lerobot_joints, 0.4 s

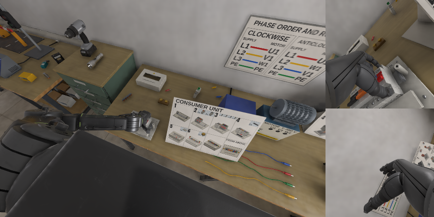R joints 4 75 46 132 56 -66 136, 448 -381 1493, 85 52 8, 53 -84 -15, 81, tips 13 -10 103, 18 89 104, 3 89 105, -11 90 102, -24 88 86. L joints 13 59 -64 117 -4 -56 78, 380 237 850, 3 4 -100, -100 0 -3, 39, tips 12 -3 104, 13 -73 106, 5 -37 59, -8 -34 52, -18 -33 48. Torso joints 860. Base. Head 22 58. Camera 116 25 1516, 49 20 -85, 38 -93 0
{"right_j1.pos": 3.6, "right_j2.pos": 75.5, "right_j3.pos": 45.9, "right_j4.pos": 131.6, "right_j5.pos": 56.3, "right_j6.pos": -65.8, "right_j7.pos": 136.3, "right_grip.pos": 100, "right_thumb_x.pos": 12.5, "right_thumb_y.pos": -10.3, "right_thumb_z.pos": 103.3, "right_index_x.pos": 17.8, "right_index_y.pos": 89.0, "right_index_z.pos": 104.3, "right_middle_x.pos": 3.3, "right_middle_y.pos": 89.5, "right_middle_z.pos": 105.3, "right_ring_x.pos": -10.5, "right_ring_y.pos": 89.9, "right_ring_z.pos": 102.2, "right_little_x.pos": -23.6, "right_little_y.pos": 87.9, "right_little_z.pos": 85.8, "left_j1.pos": 13.2, "left_j2.pos": 59.1, "left_j3.pos": -63.8, "left_j4.pos": 117.0, "left_j5.pos": -3.5, "left_j6.pos": -56.3, "left_j7.pos": 77.6, "left_grip.pos": 49, "left_thumb_x.pos": 12.4, "left_thumb_y.pos": -2.9, "left_thumb_z.pos": 104.3, "left_index_x.pos": 13.2, "left_index_y.pos": -72.9, "left_index_z.pos": 105.5, "left_middle_x.pos": 5.3, "left_middle_y.pos": -36.8, "left_middle_z.pos": 59.5, "left_ring_x.pos": -8.4, "left_ring_y.pos": -33.6, "left_ring_z.pos": 52.5, "left_little_x.pos": -18.3, "left_little_y.pos": -32.7, "left_little_z.pos": 47.8, "t1.pos": 860.2, "forward.pos": 0.0, "left.pos": 0.0, "turn_left.pos": 0.0, "pan.pos": 22.1, "tilt.pos": 57.9}

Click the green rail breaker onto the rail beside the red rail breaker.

{"right_j1.pos": 3.7, "right_j2.pos": 75.5, "right_j3.pos": 46.0, "right_j4.pos": 131.6, "right_j5.pos": 56.4, "right_j6.pos": -65.8, "right_j7.pos": 136.2, "right_grip.pos": 100, "right_thumb_x.pos": 12.5, "right_thumb_y.pos": -10.3, "right_thumb_z.pos": 103.3, "right_index_x.pos": 17.8, "right_index_y.pos": 89.0, "right_index_z.pos": 104.3, "right_middle_x.pos": 3.3, "right_middle_y.pos": 89.5, "right_middle_z.pos": 105.3, "right_ring_x.pos": -10.6, "right_ring_y.pos": 89.9, "right_ring_z.pos": 102.2, "right_little_x.pos": -23.6, "right_little_y.pos": 87.8, "right_little_z.pos": 85.8, "left_j1.pos": 10.1, "left_j2.pos": 67.0, "left_j3.pos": -61.0, "left_j4.pos": 130.9, "left_j5.pos": -13.8, "left_j6.pos": -60.7, "left_j7.pos": 84.4, "left_grip.pos": 33, "left_thumb_x.pos": 12.4, "left_thumb_y.pos": -13.0, "left_thumb_z.pos": 104.4, "left_index_x.pos": 12.7, "left_index_y.pos": -67.6, "left_index_z.pos": 105.5, "left_middle_x.pos": 5.3, "left_middle_y.pos": -37.0, "left_middle_z.pos": 62.0, "left_ring_x.pos": -8.4, "left_ring_y.pos": -33.6, "left_ring_z.pos": 55.6, "left_little_x.pos": -17.2, "left_little_y.pos": -32.7, "left_little_z.pos": 50.4, "t1.pos": 859.9, "forward.pos": 0.2, "left.pos": 0.0, "turn_left.pos": 0.0, "pan.pos": 22.0, "tilt.pos": 57.9}
